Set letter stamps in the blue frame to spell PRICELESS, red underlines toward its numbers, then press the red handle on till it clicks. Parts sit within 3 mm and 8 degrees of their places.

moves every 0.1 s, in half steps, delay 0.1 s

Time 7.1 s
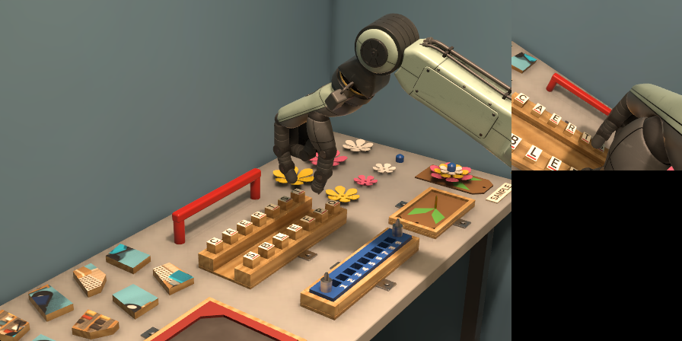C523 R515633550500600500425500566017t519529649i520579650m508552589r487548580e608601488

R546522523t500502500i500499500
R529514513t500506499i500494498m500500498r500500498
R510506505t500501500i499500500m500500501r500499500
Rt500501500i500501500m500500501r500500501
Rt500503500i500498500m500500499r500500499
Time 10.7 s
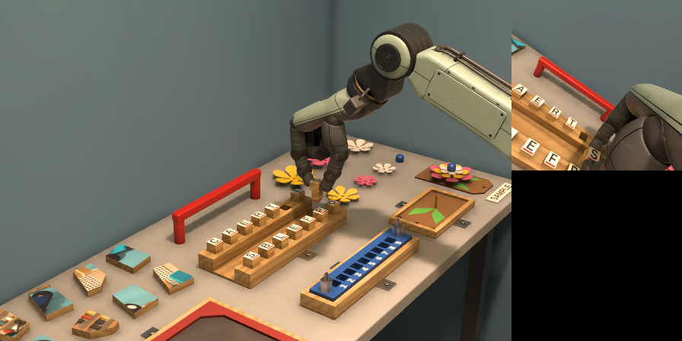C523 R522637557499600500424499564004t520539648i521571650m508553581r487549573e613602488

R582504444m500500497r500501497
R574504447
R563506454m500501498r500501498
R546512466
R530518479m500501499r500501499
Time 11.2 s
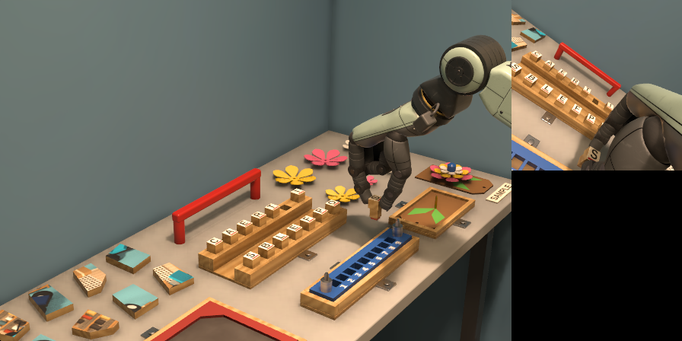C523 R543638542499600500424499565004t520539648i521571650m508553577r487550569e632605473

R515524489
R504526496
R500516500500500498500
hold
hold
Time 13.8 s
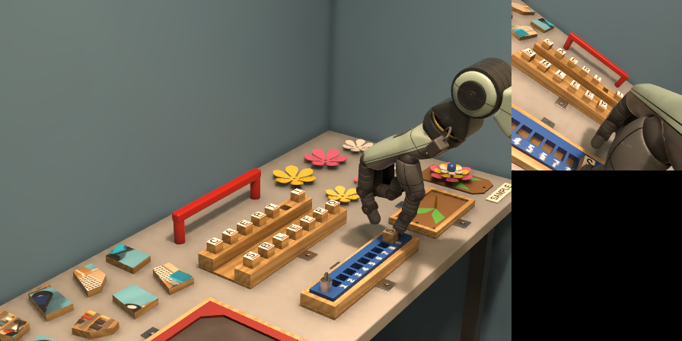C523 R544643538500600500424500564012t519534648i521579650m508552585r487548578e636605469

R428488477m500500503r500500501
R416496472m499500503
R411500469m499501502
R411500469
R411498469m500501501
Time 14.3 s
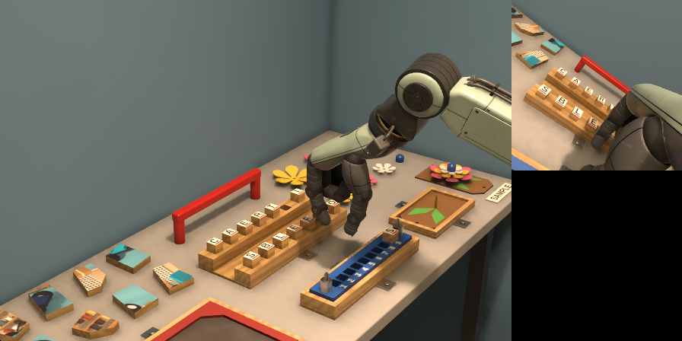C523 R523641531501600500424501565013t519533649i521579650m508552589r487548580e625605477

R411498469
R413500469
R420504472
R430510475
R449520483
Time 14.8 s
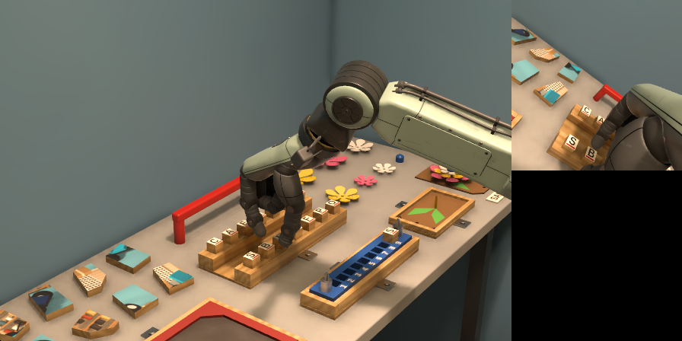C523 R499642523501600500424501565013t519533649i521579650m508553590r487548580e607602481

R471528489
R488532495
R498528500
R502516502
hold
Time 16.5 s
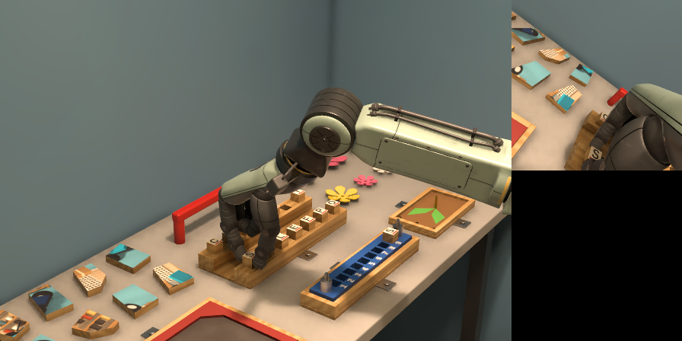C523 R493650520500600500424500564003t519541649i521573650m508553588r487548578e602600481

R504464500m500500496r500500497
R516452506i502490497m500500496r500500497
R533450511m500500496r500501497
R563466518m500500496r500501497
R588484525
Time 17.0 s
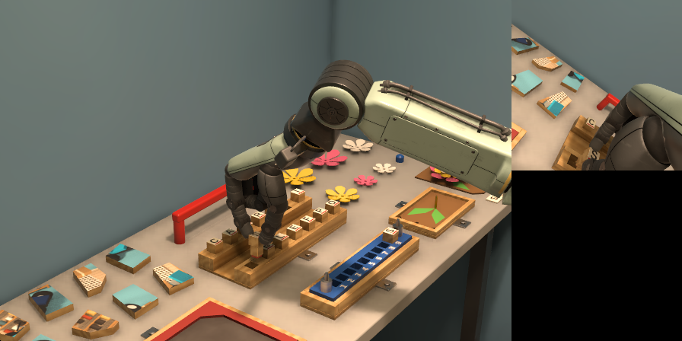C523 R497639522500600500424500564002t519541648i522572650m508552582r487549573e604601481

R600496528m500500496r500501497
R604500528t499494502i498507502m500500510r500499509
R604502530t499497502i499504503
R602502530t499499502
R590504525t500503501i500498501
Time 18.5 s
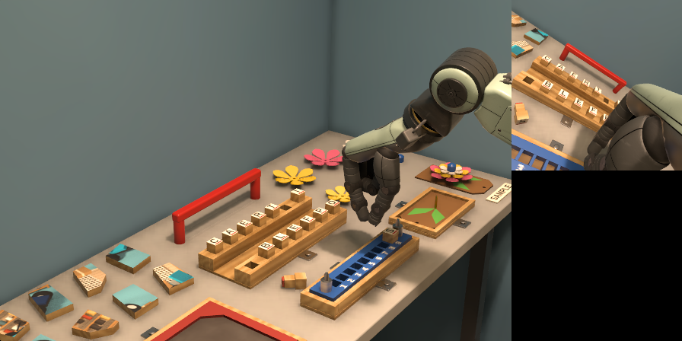C523 R536639531500600500433500574000t519546648i522568650m508552588r487548578e632605473

R447506469500530500500
R447506469500530500500
R445506468500530500500
R447510469500530500500
R449516469500530500500
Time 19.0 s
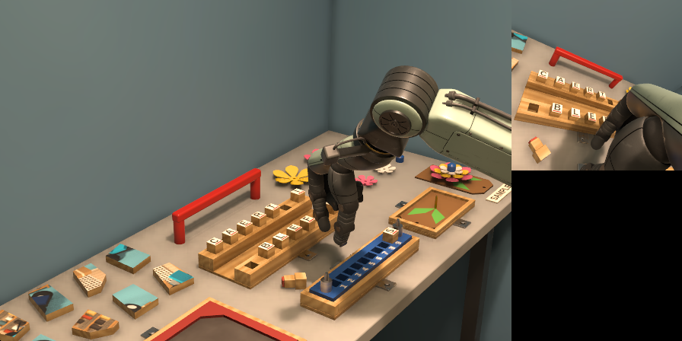C523 R521641523500600500459500591012t519534649i520577650m508553589r487548580e619604476

R458526476500530500500
R470534483500530500500
R483534490498530500500
R494530495498530500500
R498520498500522500500
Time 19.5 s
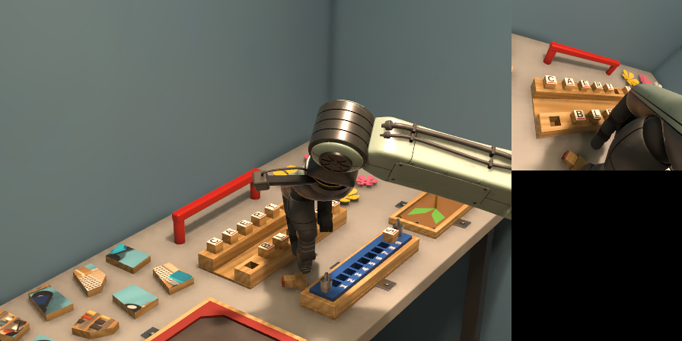C523 R511648517500600500487500599012t519534649i520577650m508553589r487548580e604601476

hold
hold
R502506502500500500500
R502514504500502500500
R502520502
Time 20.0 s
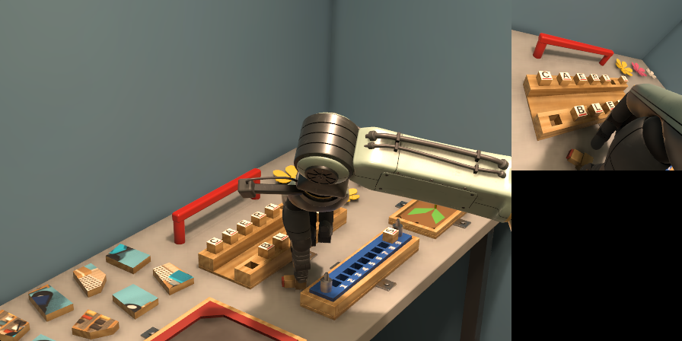C523 R511651517500600500497500600012t519534649i520577650m508553589r487548580e601600476

R500522500
R500520500
R500512500
R500506500
hold
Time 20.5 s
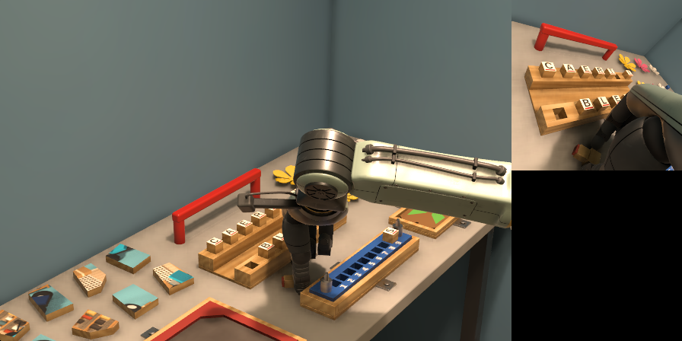C523 R511656517500600500498500600012t519534649i520577650m508553589r487548580e601600476

Rt500504500i500498500
Rt500507500i501495500
hold
R502504500t500507499i500495500
Rt500503499i500499500
Rt501506498i501496498m500500499r500500499
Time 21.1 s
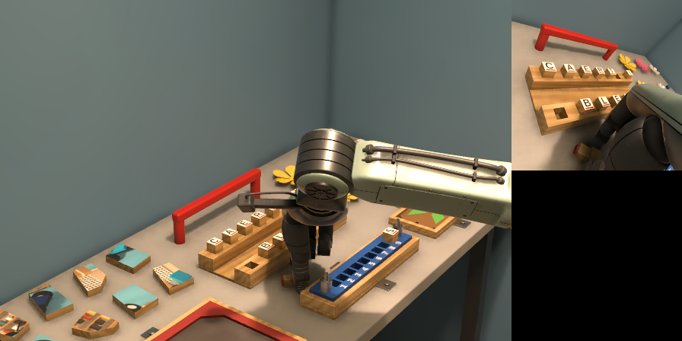C523 R511656517500600500498500600005t519539649i521574650m508553589r487548580e601600476

Rt501509497i501492497m500500496r500500496
Rt501511497i501490497
Rm500500496r500500496
Rm500500496r500500497
Rm500500496r500500497
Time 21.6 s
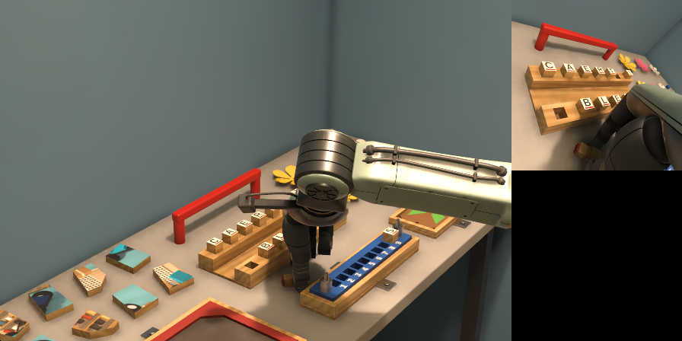C523 R511656517500600500498500600003t519540649i521573650m508553585r487548576e602600476

Rm500500496r500500497
Rm500500496r500501497
hold
Rm500500497r500501497
R500498500m500501497r500501497
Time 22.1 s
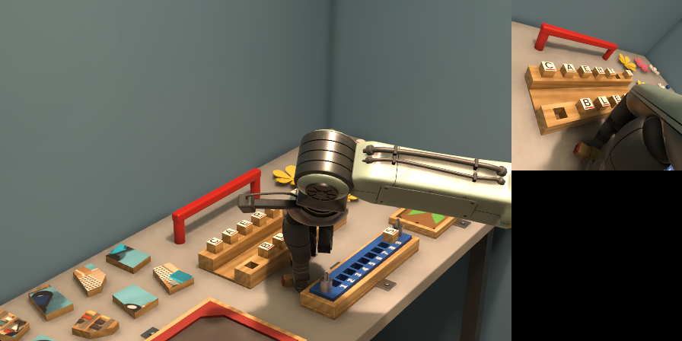C523 R511656517500600500498500600003t519540649i521572650m508553579r487549571e602600476

R500494500
R500482500
R502474500m500500499r500502499
R500482500
R500494500
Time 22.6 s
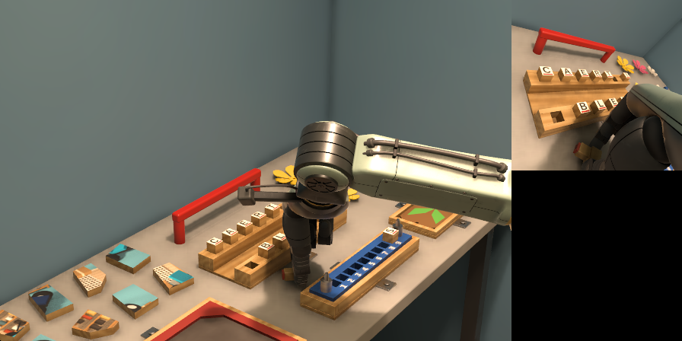C523 R511653517500600500498500600004t519540649i521573650m508554576r487551568e602600476

hold
hold
R502480504503488494500
R505458511505478490500
R511454531505474490500
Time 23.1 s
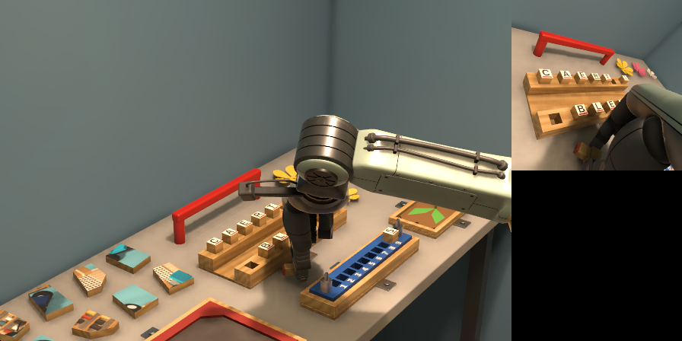C523 R511651517502600501494499600004t519540649i521573650m508554576r487552567e602600476

R521464556505472488500
R529480577505472488500
R536494588507474489500
R537500592507474489500
R537500592507472491500
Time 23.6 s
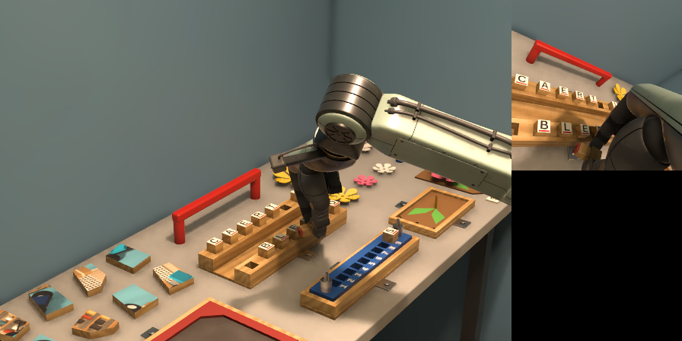C523 R518643534512599508468496595004t519540649i521573650m508554576r487552567e607602480

R537500592507472491500
R539502592507474489500
R537500594509474489500
R535504590509474491500
R531516577507474491500
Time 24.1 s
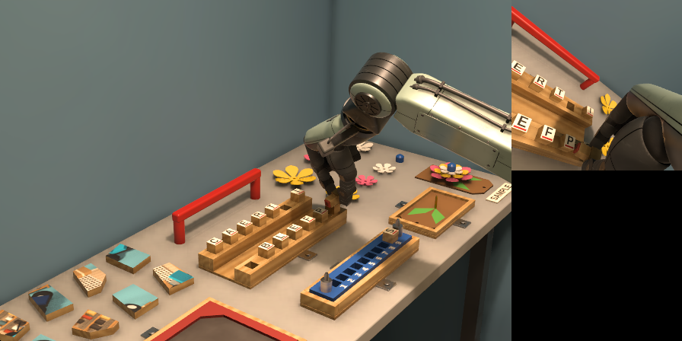C523 R529642560519597518444496583004t519540649i521573650m508554576r487552567e611602485

R524530559507472489500
R515538534507472489500
R505540513507476491500
R502538502505484494500
R500532498
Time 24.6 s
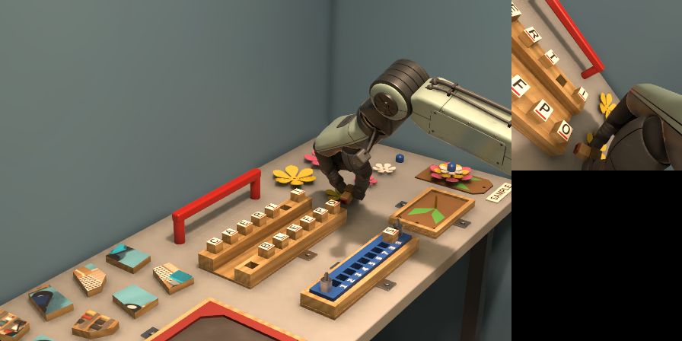C523 R534650574523593528425499566004t519540649i521573650m508554576r487552567e613602488

R495518491
R489506487500500502500
R491494491493500507500
R496488496485500513500
R500486498480500516500
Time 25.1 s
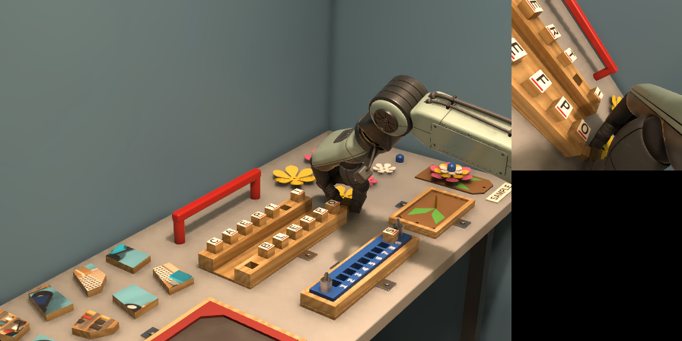C523 R533654573521594528423498564004t519540649i521573650m508554576r487552567e614602487

R498486500478500516500
R498488498478500516500
R496490496478500516500
R498490496478500516500
R498490498481500514500
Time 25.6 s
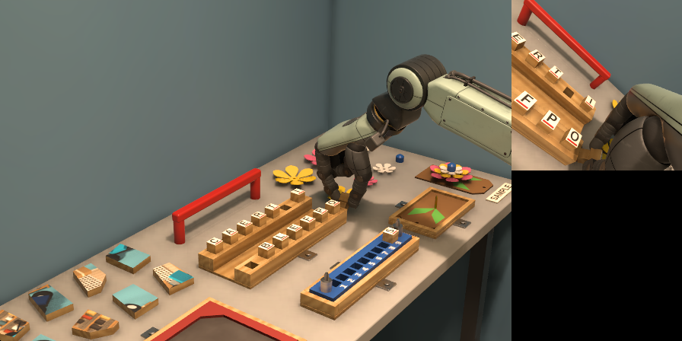C523 R532651571507599509423499564004t519541649i521573650m508554576r487552567e615602490

R495494493
R493498491
R495498493
hold
R504496502
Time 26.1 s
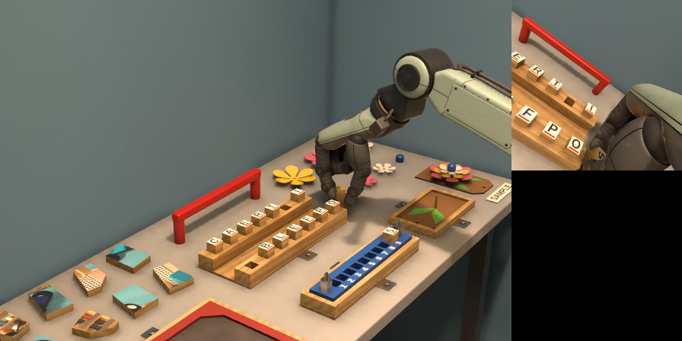C523 R530649569500600500423500564004t518541648i521573650m508554576r487552567e615602491

R507492507
R507478509
R505468509
R504476504
hold
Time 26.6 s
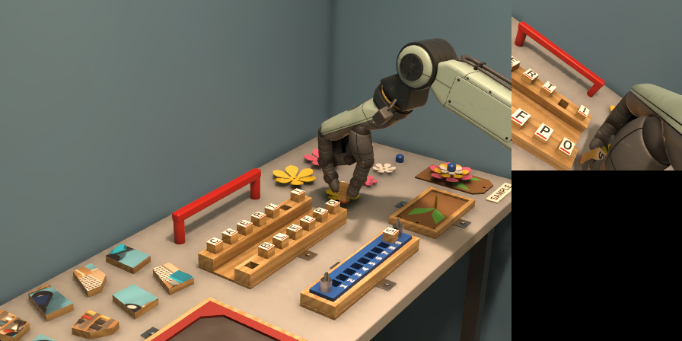C523 R532645571500600500423500564004t519541648i521573650m508554576r487552567e615602492

hold
hold
R500490500
R500482498500502500500
R499486492502514496500
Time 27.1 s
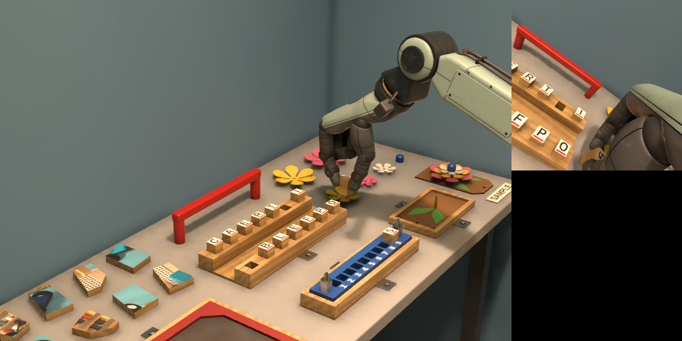C523 R532643571500600500423500564004t519541648i521573650m508554576r487552567e615602492

R500496484505526492500
R500500478505530490500
R501500472505530488500
R501500470507530489500
R501500470507530489500
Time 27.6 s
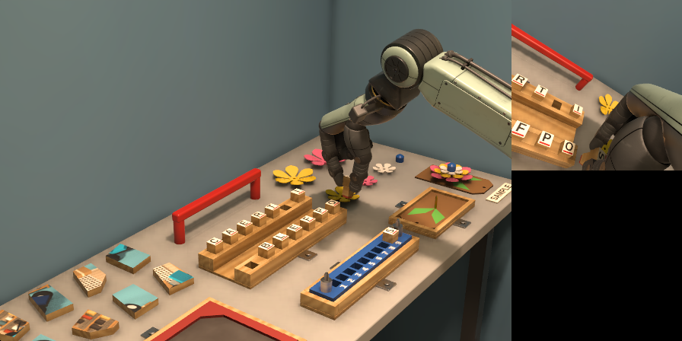C523 R532641565509600504442502581004t519541648i521573650m508554576r487552567e614602489

R499500470505530490500
R499502470505530490500
R501506470507530489500
R501508470507530489500
R501512472505530488500t503509498i502490497
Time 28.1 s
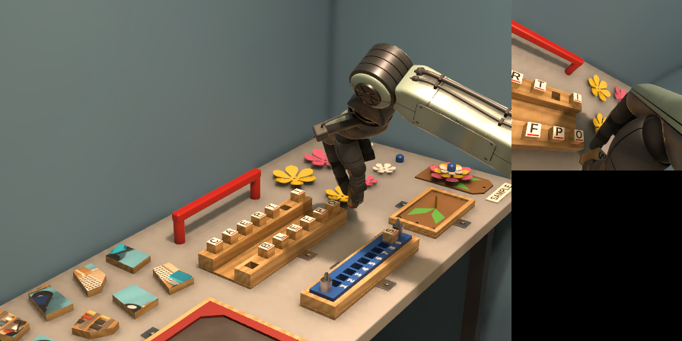C523 R533642557519598506468500595004t519541648i521573650m508554576r487552567e610602485

R500518476505530488500
R498520484505530490500
R499522490505530490500
R498518496505530488500
R498516498505528490500
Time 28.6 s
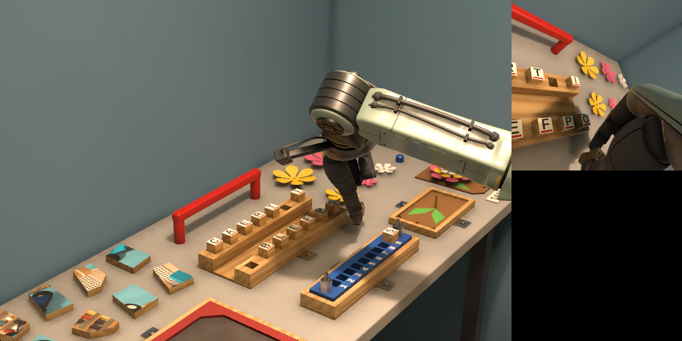C523 R534647552530595504497497600004t520540649i522572650m508554576r487552567e602600486

R498520500503516494500
R500526500
R500522500
R500514500500500500500
R500508500
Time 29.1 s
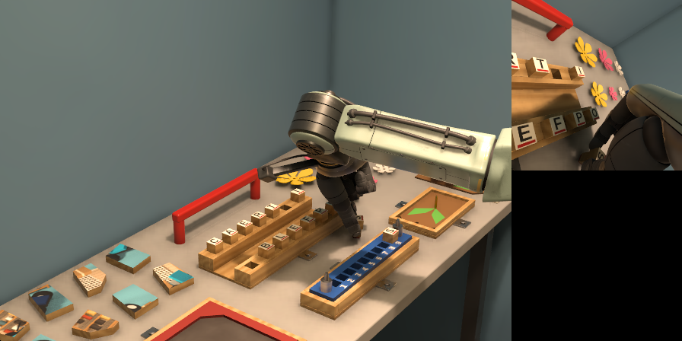C523 R534653552534594503507495600004t520540649i522572650m508554576r487552567e596597487

hold
hold
Rt501507498i501492498
Rt500502499i500497499
Rt500499500i500501500
hold
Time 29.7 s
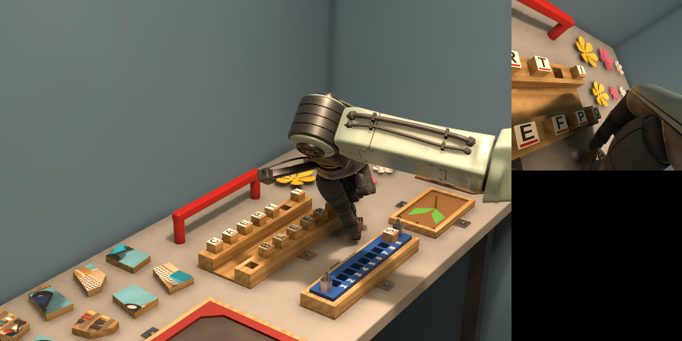C523 R534653552534594503507494600004t520540649i522573650m508554576r487552567e596597487

Rt500499500i500501500
Ri500501500
Rt501497500i500503500
Rt500493500i499506500m500499503r500498503
Rt500494500m500500505r500497507
Ri499503500m500500507r500497508
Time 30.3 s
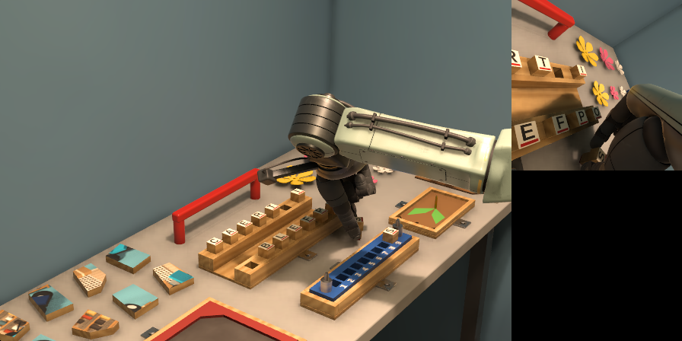C523 R534654552534594503507495600011t520536649i521577650m508554576r487551568e596597487

Rt500499500m500501506r500499507
Rm500501505r500500505
Rm500500503
Rm499500503r500500502
hold
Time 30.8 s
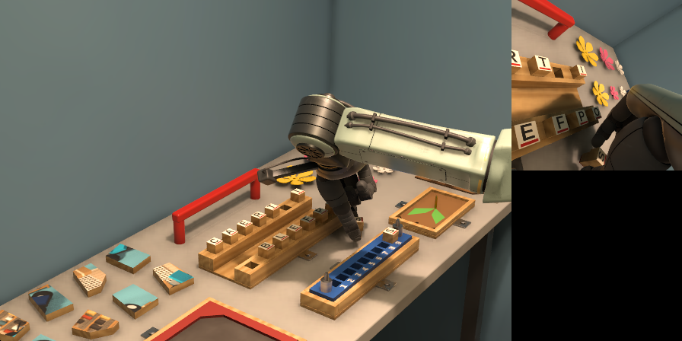C523 R534654552534594503507495600016t519532649i521580650m508554586r487549579e596597487

Rm500500502
R500498500m500500502
R500490500
R500482500500500502500m500499501
R504482500499500514500m500499501
R510484501498500524500m500499501
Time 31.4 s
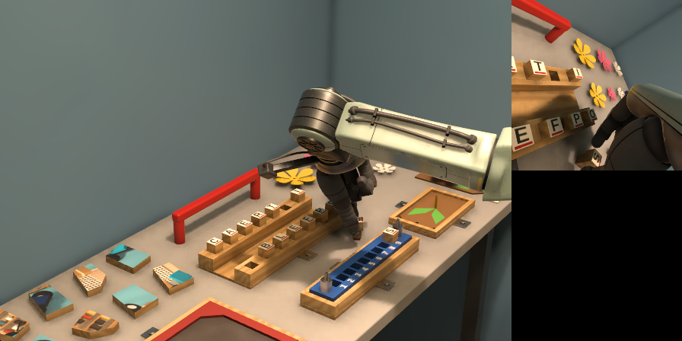C523 R533651552532595503507495600016t519532649i521580650m508553589r487549579e596597487

R514484501497500528500
R512484501497502530500
R510486501497502530500
R510488501499498526500
R506492499498484516500
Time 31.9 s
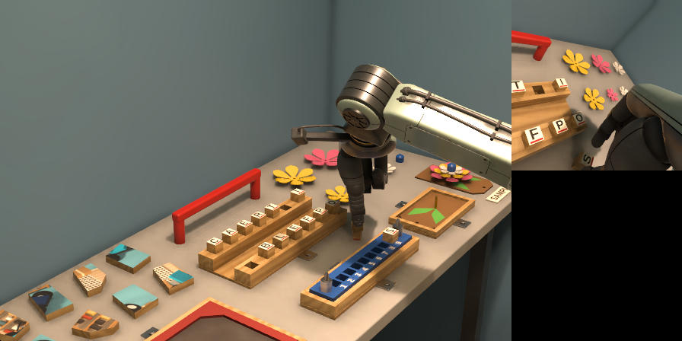C523 R535647552505600500508500600015t519532649i521580650m508552589r487549579e609602484

R502498500499470506500
R502500500500464502500
R502500500500464500500
R500500500500464500500
R500500500500464500500
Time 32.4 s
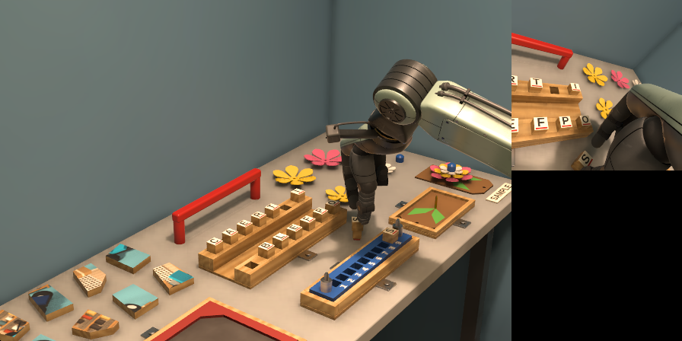C523 R536646552501600500479500598015t519532649i521580650m508552589r487549579e618604481

R500500500500464500500
R500500500500464502500
R500500500500464502500
R502500500500464500500
R502500500500464500500
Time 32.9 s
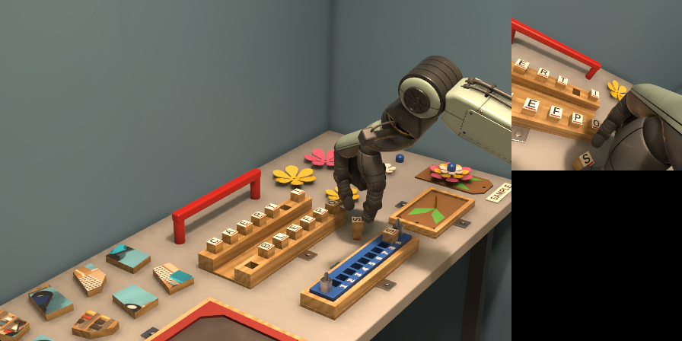C523 R536646552501600500446500584015t519532649i521580650m508552589r487549579e623605479

R500500500500464502500
R500500500500462502500
R500500500500462500500
R500500502500464500500
R500500502500464500500
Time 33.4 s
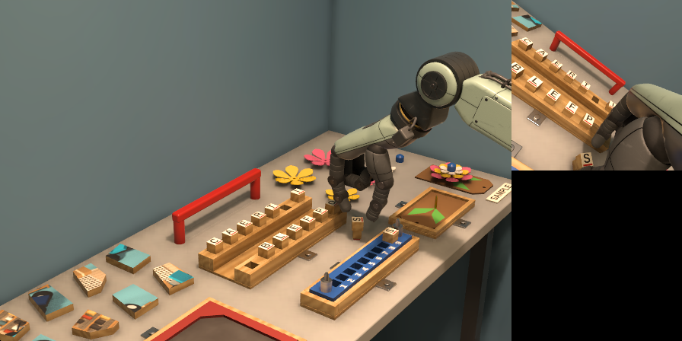C523 R536646552501600500420500560015t519532649i521580650m508552589r487549579e624605480

R500500500500464500500
R500500500500464500500
R500500500498464500500
R500500500498464500500
R502500500500464500500
